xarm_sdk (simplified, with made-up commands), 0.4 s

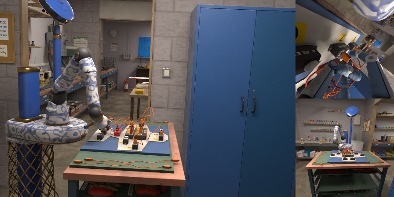R 318 120 82, -22 80 -55, -16 53 83, 33, tips 0 28 102, 19 11 147, -20 11 147. Base. Camera 1186 -1442 555, -34 93 -15, 93 35 4
arm.set_servo_cartesian([317.6, 120.1, 82.2, 123.7, 0.7, -164.1])
arm.set_gripper_position(199)
arm.move_thumb(0.0, 28.4, 102.4)
arm.move_index(19.5, 11.4, 146.7)
arm.move_middle(-20.0, 11.2, 146.5)
base.move(0.0, 0.0, 0.0)

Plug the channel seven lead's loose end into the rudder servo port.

arm.set_servo_cartesian([313.9, 123.0, 99.5, 123.7, 0.7, -164.1])
arm.set_gripper_position(200)
arm.move_thumb(0.0, 28.9, 102.1)
arm.move_index(19.4, 11.5, 146.7)
arm.move_middle(-20.2, 11.4, 146.5)
base.move(0.1, 0.0, 0.0)
